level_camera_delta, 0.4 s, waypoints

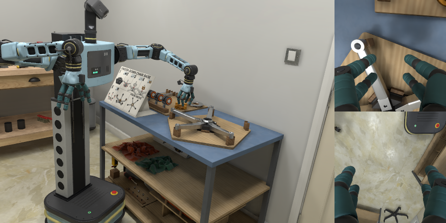R -355 353 1120, 0 100 0, 46 0 89, 112, tips 19 -66 131, 19 66 131, -19 66 131, -19 -66 131. L 151 515 1793, -8 99 9, 74 0 67, 45, tips 19 31 131, 19 -31 131, -19 -31 131, -19 31 131. Base. Camera 1398, 2 31 95, 100 -7 0

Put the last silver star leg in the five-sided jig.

R500500500500500500500r500500500 L450471639497553498492t500498500i500502499m500502500r500498500
